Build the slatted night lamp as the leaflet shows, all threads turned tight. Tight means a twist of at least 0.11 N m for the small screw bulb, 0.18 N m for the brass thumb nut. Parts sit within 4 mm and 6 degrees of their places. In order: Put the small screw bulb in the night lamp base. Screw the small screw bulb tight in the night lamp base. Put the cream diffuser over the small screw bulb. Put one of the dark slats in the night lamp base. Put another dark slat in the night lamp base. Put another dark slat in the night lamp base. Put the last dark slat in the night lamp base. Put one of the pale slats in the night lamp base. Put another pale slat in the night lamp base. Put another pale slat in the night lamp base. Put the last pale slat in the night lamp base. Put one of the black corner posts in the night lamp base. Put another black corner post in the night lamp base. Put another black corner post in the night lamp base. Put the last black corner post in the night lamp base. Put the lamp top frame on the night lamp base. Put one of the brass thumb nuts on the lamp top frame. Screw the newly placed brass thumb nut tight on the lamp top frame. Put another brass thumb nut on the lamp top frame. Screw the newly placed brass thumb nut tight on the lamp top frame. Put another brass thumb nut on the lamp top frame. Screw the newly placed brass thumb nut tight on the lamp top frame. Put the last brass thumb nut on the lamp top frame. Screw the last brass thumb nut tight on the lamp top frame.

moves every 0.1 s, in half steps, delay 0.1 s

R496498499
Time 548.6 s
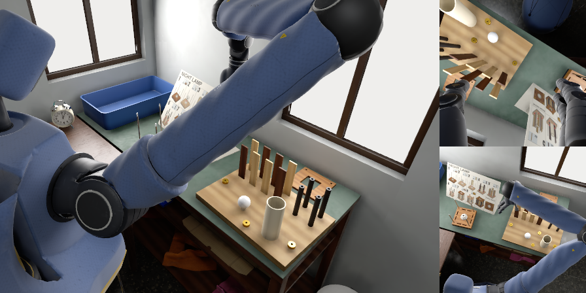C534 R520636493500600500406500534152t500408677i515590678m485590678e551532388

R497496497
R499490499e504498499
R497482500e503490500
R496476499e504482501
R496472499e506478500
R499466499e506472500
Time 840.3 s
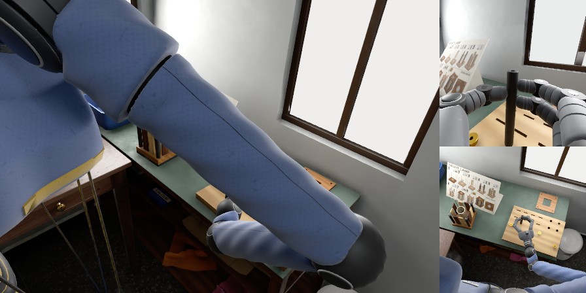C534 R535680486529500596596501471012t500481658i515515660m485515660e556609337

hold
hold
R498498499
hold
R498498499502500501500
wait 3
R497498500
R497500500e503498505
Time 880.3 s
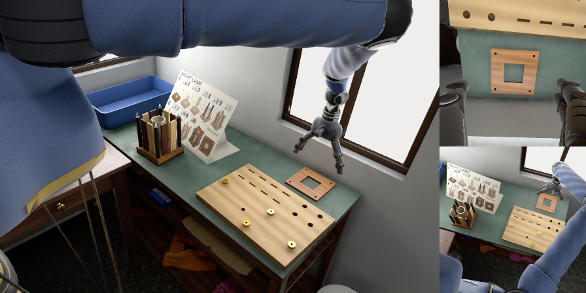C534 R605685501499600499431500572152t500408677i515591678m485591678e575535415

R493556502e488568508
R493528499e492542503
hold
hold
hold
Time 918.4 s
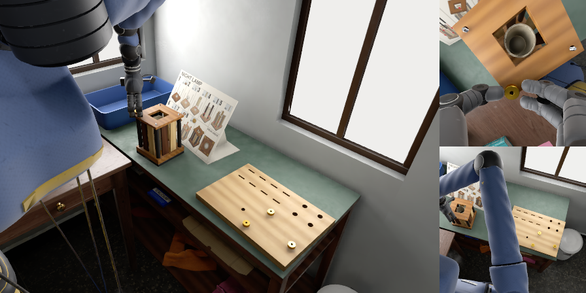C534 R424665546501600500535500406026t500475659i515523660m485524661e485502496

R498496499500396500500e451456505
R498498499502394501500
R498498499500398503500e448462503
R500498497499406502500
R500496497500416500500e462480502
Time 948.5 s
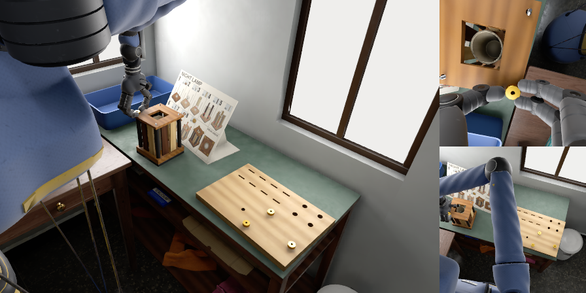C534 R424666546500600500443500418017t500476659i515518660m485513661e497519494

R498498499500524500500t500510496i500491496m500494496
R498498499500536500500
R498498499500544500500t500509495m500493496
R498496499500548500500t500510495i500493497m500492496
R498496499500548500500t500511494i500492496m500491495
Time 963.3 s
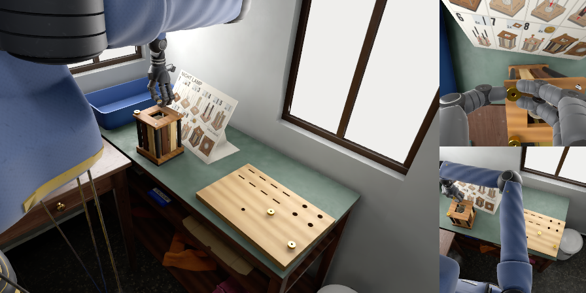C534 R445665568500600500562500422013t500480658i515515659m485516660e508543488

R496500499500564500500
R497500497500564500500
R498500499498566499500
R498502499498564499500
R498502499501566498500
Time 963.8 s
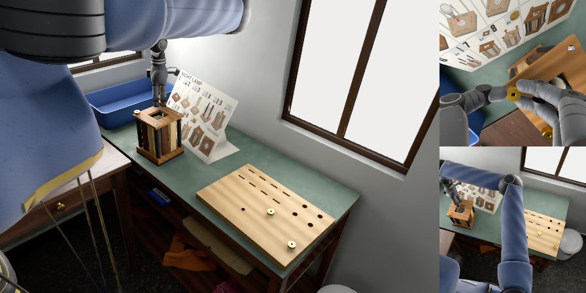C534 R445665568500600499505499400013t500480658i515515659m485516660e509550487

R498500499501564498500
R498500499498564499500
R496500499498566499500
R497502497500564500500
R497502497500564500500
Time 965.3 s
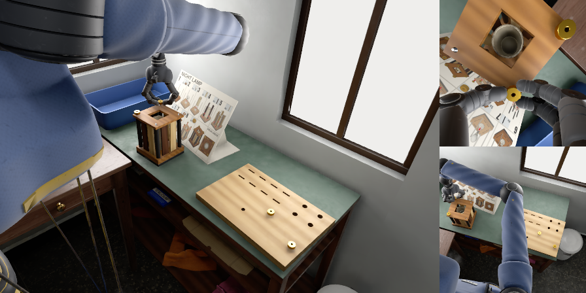C534 R445665568500600500403500522013t500480658i515515659m485516660e509564483

R497500497500566500500
R496500499500562500500
R496500499498562499500
R496500499498564499500
R496500499500564500500
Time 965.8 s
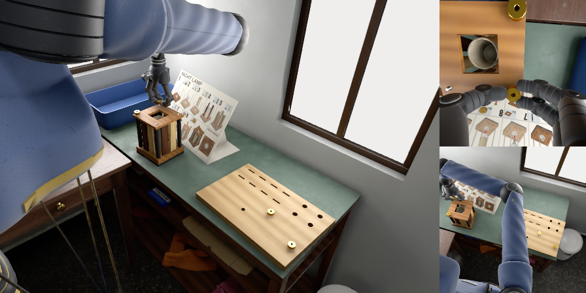C534 R445665567500600500433500575013t500480658i515515659m485516660e509564483

R496500499500566500500
R496500499500564500500
R496500499500564500500
R496500499500564500500
R496500499500564500500
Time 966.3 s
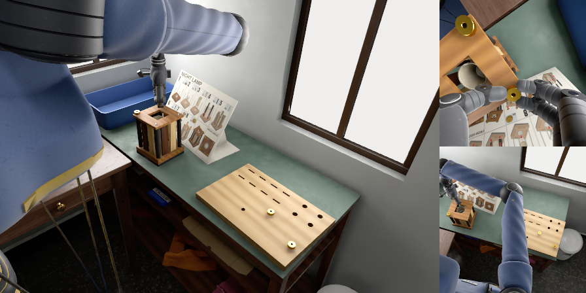C534 R444665567500600500489500599013t500480658i515515659m485516660e509564483

R496500499500566500500
R496500499500564500500
R496500499498564499500
R497500500498560499500
R497500500500536500500
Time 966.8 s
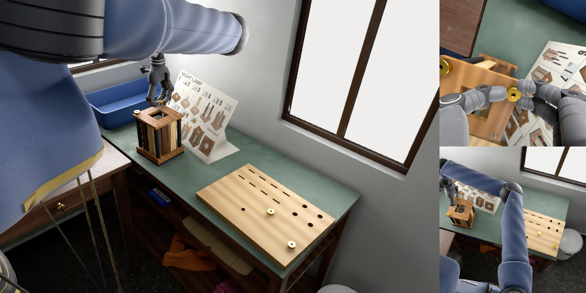C534 R444665567500600500549500587013t500480658i515515659m485516660e508564483

hold
hold
R496500499
R497496500500500500500
R496494499e498488506
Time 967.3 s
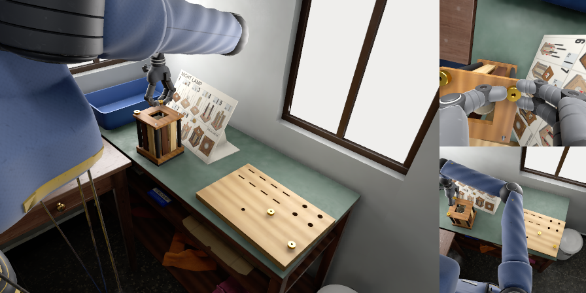C534 R444665568500600500558500581013t500480658i515515659m485516660e508564483

R496492499500498500500e498476509
hold
hold
hold
hold
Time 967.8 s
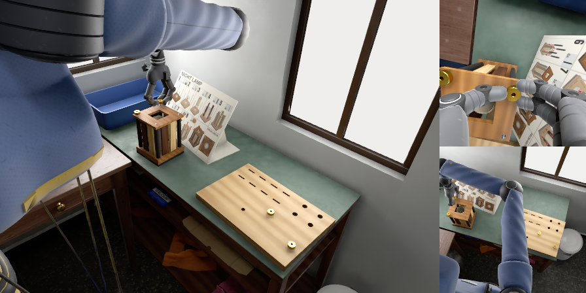C534 R444664568500600500558500582013t500479658i515515659m485516660e509561484

R498484499500486500500e501470508
R497472500500470500500e500442516
R496472502500448500500e499404520
R496486499500428500500e485380527
R498490499500418500500e482390521
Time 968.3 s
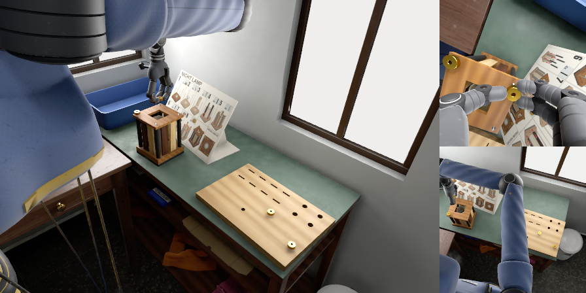C534 R444660568500600500531500595013t500479658i515515659m485516660e509549487

R498490499500416500500e484430513
R497494497499416502500e487464510
R500492500499418502500
R501494498500418500500
R498490499502418501500
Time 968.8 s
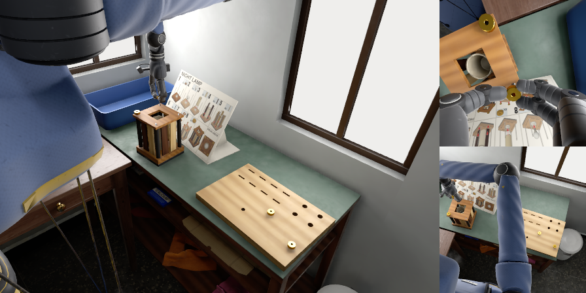C534 R444659568501600499454501589013t500479658i515515659m485516660e505529490

R496494499502416501500
R496494499500418500500
R497492500500418500500
R497494497500416500500
R498494499501416498500e478464507
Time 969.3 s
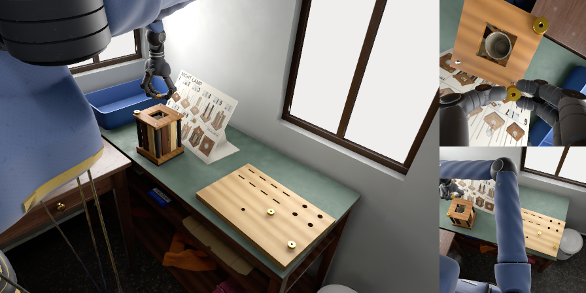C534 R444658568500600500405500530013t500479658i515515659m485516660e503520492

R498492499500418500500
R497492497500418500500e474458506
R497494497502418501500e474462506
R498492499502418501500e480474504
R498492499500416500500e493494502
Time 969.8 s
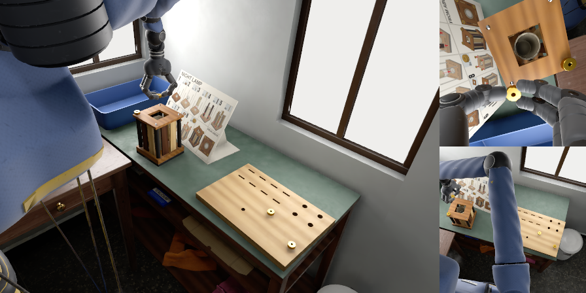C534 R444657568500600500411500454013t500479658i515515659m485516660e497508493

R498494499500418500500e496500502
R500494500500420500500e496500502
R498494499500418500500e497498500
R497494497500418500500e497498500
R497494497500418500500e496500502
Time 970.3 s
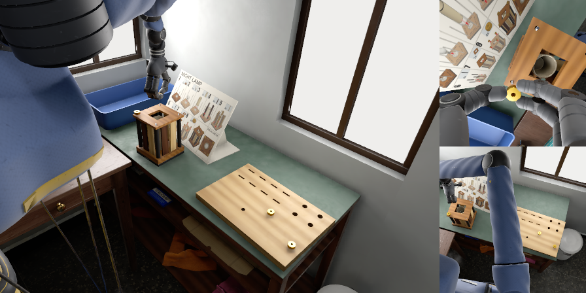C534 R444655568500600500478500402013t500479658i515515659m485516660e495505493

R497492500502418501500e499504502
R497492500502418501500e500502500
R498492499500418500500e503508500
R498492499501416498500e496500502
R498494499500416500500e495504503
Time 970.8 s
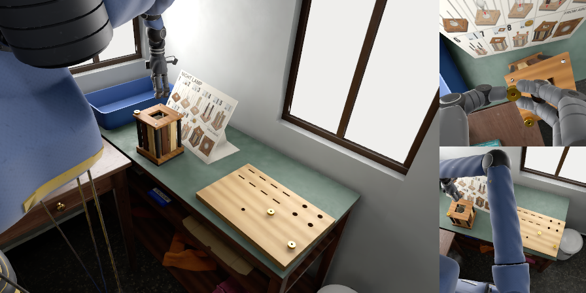C534 R444654568500600500554500416013t500479658i515515659m485516660e495504493

R497494497500418500500e499506502
R497494497500418500500e499506502
R498494499500418500500e502510501
R498494499500418500500e496502502
R498496499500418500500e496504502
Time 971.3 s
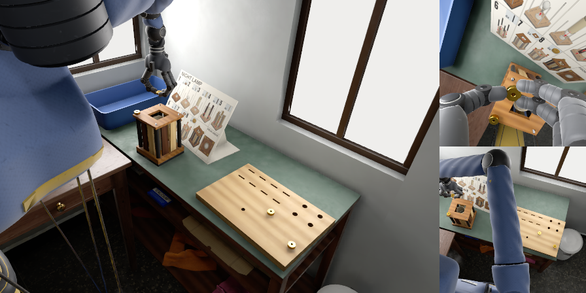C534 R444653568500600499598500478013t500479658i515515659m485516660e495503493

R497498500500418500500t500504499i500498500m500495497e496504502
R498518499500430500500e499524504
R498536499500446500500e505554507
R498546499500468500500e512568505
R500544500e507554504
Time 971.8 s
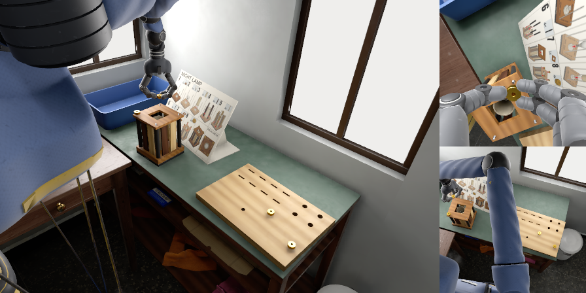C534 R444660568500600499594500534014t500479659i515515660m485516660e496511494

R497526497e499534504
R496506499
hold
hold
hold
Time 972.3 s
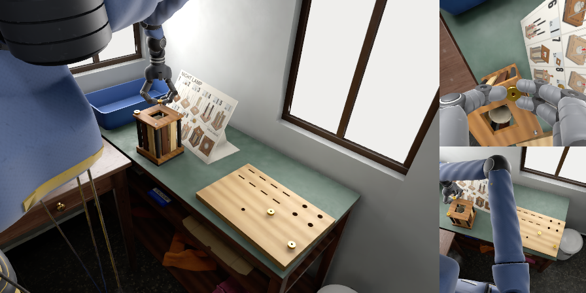C534 R444664568500600499594500535014t500479659i515515660m485516660e496515494

R497500500
R497502500500502500500
R497502500500504500500
R497500500501520498500
R498500499501546498500
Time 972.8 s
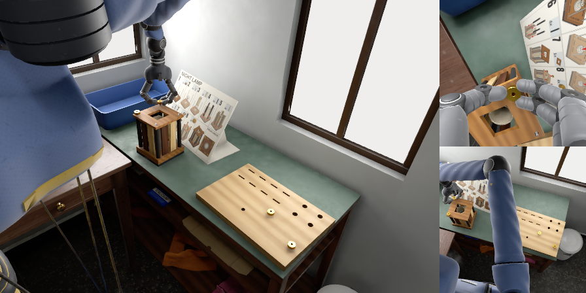C534 R444664568500600499596500528014t500479659i515515660m485516660e496517494

R498500499500562500500
R498500499500564500500i500497498m500496498
R500502497500566500500
R500502500501566498500
R498500499498566499500
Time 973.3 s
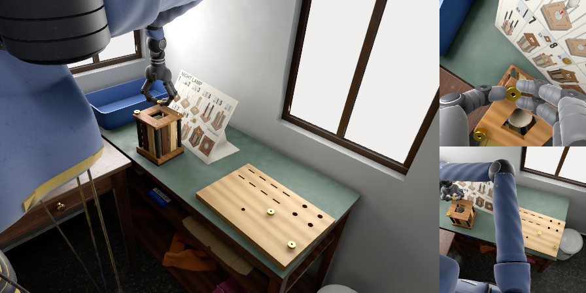C534 R444665568500600500597500474013t500479659i515514659m485516660e501524493

R498500499498564499500
R500500500500564500500
R500500500501564498500
R500500497500566497500
R500500500498566499500
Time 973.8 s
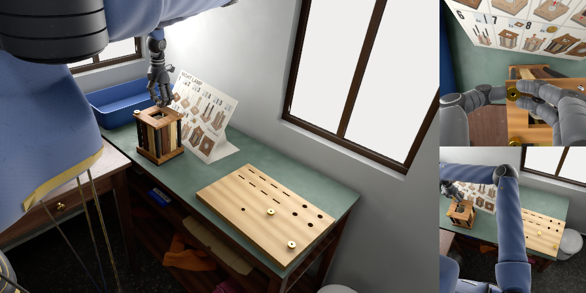C534 R444665568500600500563500423013t500479659i515514659m485516660e504533491

R500502500500566500500
R500500500501564498500
R500500497500564500500
R500500497500564500500
R500500500498564499500
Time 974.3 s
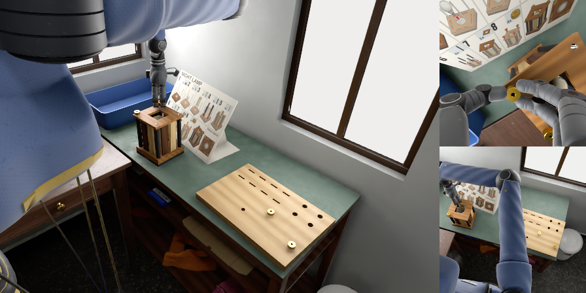C534 R444665568500600500506500400013t500479659i515514659m485516660e507541489

R500500500498566499500
R498502499500566500500
R498502499501566498500
R500500500498566499500
R500500500500566500500
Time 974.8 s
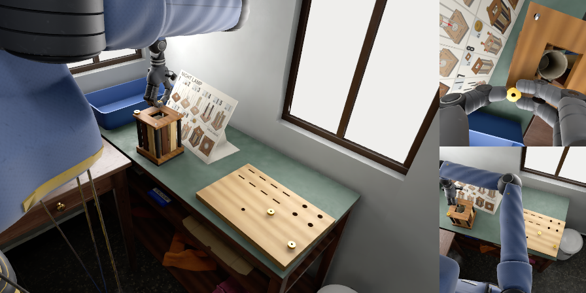C534 R444666568500600500446500416013t500480659i515515659m485516660e508548487

R498500499501564498500
R498500499498564499500
R500502500498566499500
R498502499500566500500
R500500500500566500500
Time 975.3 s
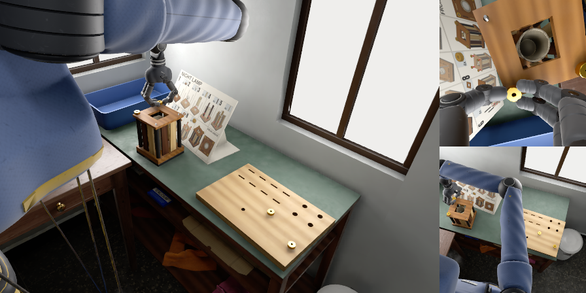C534 R444666568500600499407500463013t500480659i515515659m485516660e508555486

R500500500500566500500
R500500500501564498500
R500500500500566497500
R499500502498566499500
R499500502500564500500
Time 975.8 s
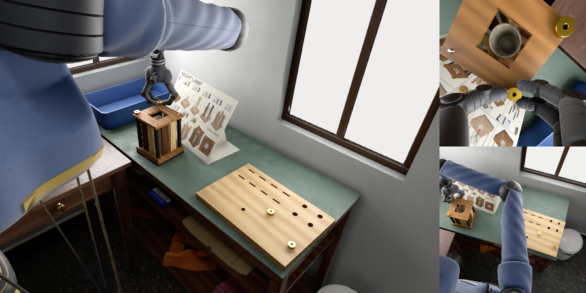C534 R444666568501600499403501525013t500480659i515515659m485516660e508561484

R500502500500564500500
R499500502500566500500
R499500502500566500500
R499500502500566500500
R500500500498566499500
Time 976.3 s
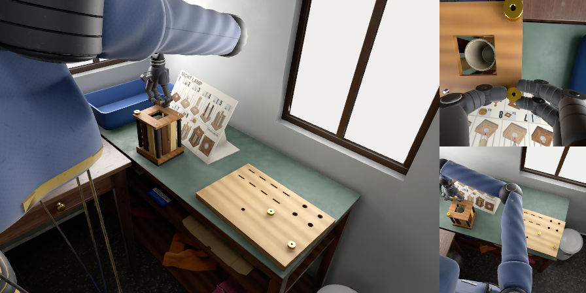C534 R444666568500600500435500576013t500480659i515515659m485516660e508565483

R500500500498566499500t500504498m500497500
R499500502500566500500
R500500500500566500500
R502500501500566500500
R502500501500564500500
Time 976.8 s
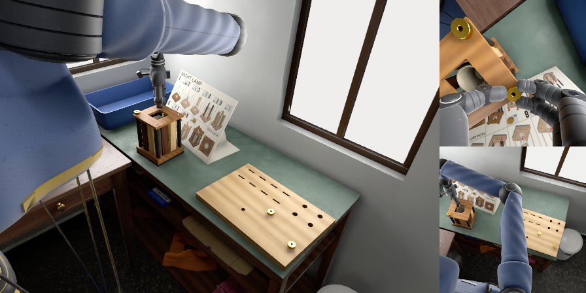C534 R444666568500600499499501600013t500479659i515515659m485515660e507565484

R500500500500566500500
R500502500500566500500
R500500500500556500500
R502500501500532500500
hold
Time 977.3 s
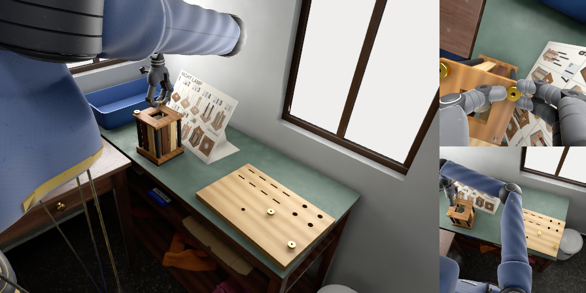C534 R444666568500600500548500588013t500479659i515514659m485515660e507565483

hold
R498494499500500500500
R500492500e502474507
hold
R500492500500498500500
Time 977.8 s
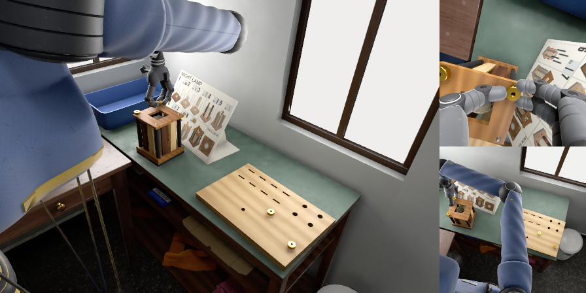C534 R444665568500600499549500587013t500479659i515514659m485515661e508563484

R501494498
hold
R500494500500498500500i500499500m500499499
R500492500500496500500t500502499e500486503
R498492499500490500500t500499500i500501500m500501500e499474507
R498492499500466500500t500498500i500502500m500502500e499474507
R498492499500438500500t500496500i500503499m500504500
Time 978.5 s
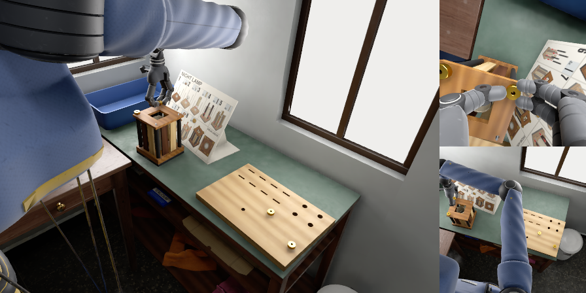C534 R444665568501600499543500590016t500478660i515516660m485516661e508558485

R498494499500418500500t500496500i500504499m500505500
R497498500502406501500t500494499i500509499m500509499
R496498499500402503500t500497499i500509500
R497498497500404500500t500500499i500505500e494468510
R497496500500402500500
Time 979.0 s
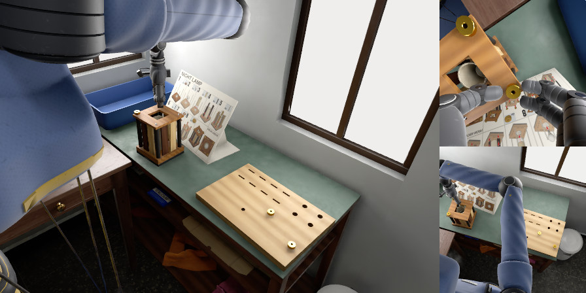C534 R444665568500600499463501593031t500472659i515526660m485525660e508550487

R497496500500402500500i500499500
R496498499500400500500
R496498499500398500500e489462509
R498498499499398502500m500499500
R498496499499398502500
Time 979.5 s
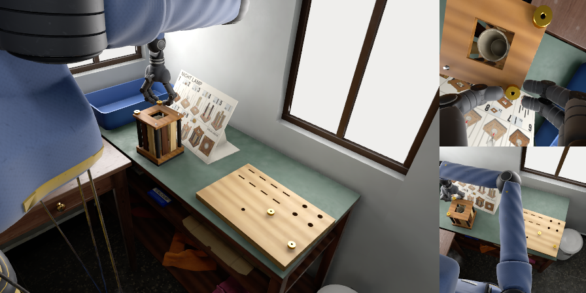C534 R444665568501600499406501534030t500473658i515526660m485526660e507542489

R498498499502398501500e488462511
R497496500502398501500
R498496499500400500500
R497498497500398500500e475454513
R497498497502396501500
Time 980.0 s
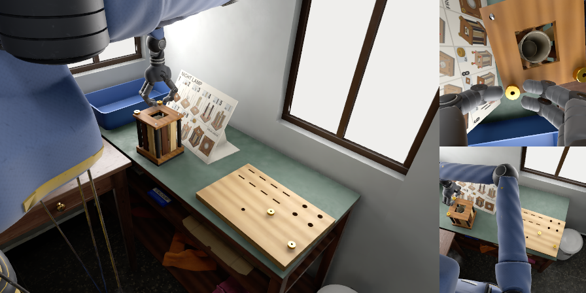C534 R444665568501600499425500434030t500473658i515526660m485525660e502528492

R498496499502394501500
R498496499500394500500
R496496499500394500500e463454513
R496498499499394502500
R497498497500394503500
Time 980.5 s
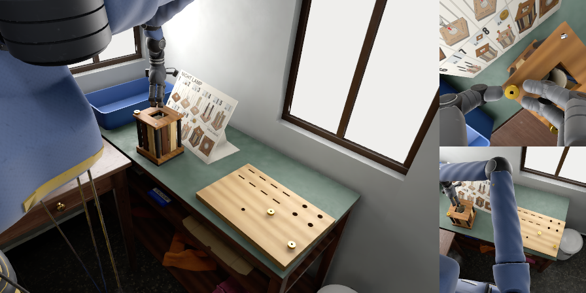C534 R444665568501600499506499400030t500473658i515526660m485525660e496517494

R498498499502390501500
R500496500502390501500e451454511
R500496497500388500500
R497496497502390501500
R497498497500390503500
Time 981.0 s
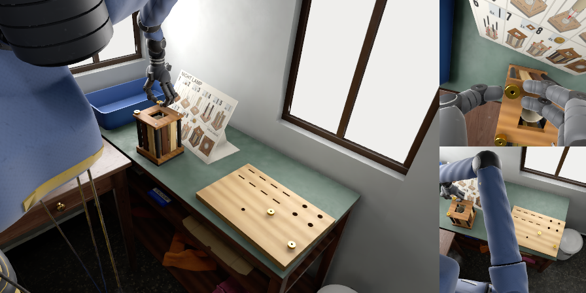C534 R444664568501600499589499454030t500473658i515526660m485525660e484503497

R500496500499396502500
R498498499500410500500e485498503
R498498499502434501500e517516499
R501498498502468501500
hold
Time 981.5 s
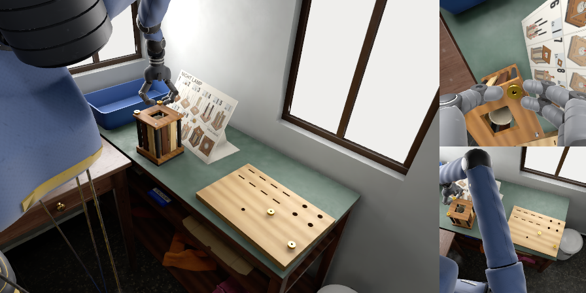C534 R444665568500600499591500542030t500473658i515526660m485525660e478498497

hold
R497498497
hold
Rt500502500i500498500m500498500
R498500499t500505500i500496500m500495500e509518502
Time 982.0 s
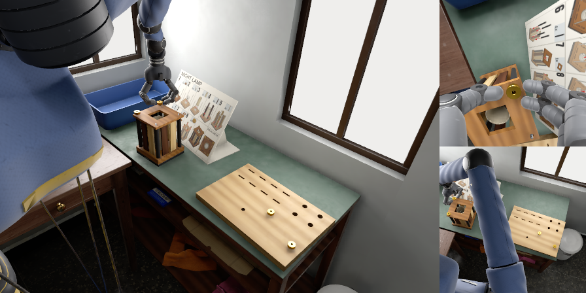C534 R444664568500600500590500543030t500473658i515526660m485525660e478498497

R498502499i500496500e514524502
R500500500500502500500t500504500i500496500m500495500e516522500
Rt500503500i500496500m500495500e516522500
R498498499500502500500t500498500i500496500m500495500e516522500
R498498499500504500500i500496500m500495500e516524500
